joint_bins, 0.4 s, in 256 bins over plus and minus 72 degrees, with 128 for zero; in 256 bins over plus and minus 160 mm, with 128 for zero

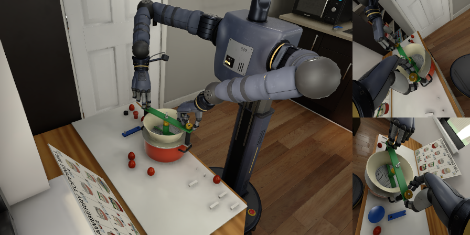R joints 100 66 -115 124 88 -38 -5, 436 -178 203, 0 0 -100, 48 88 0, 35, tips 15 22 124, 24 72 126, 6 72 126, -10 41 66, -22 40 59. L joints 114 35 -130 128 82 -22 11, 370 37 201, 1 1 -100, -15 99 1, 34, tips 15 -22 124, 24 -72 125, 6 -71 125, -10 -40 66, -22 -40 59. Torso joints 780. Camera 925 634 827, -51 -63 -59, -80 59 6

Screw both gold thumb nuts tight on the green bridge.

113 122 147 110 170 106 54 93 128 128 128 128 128 128 128 128 128 128 128 128 128 128 128 107 134 150 141 74 85 209 92 128 128 128 128 128 128 128 128 128 128 128 128 128 128 128 129
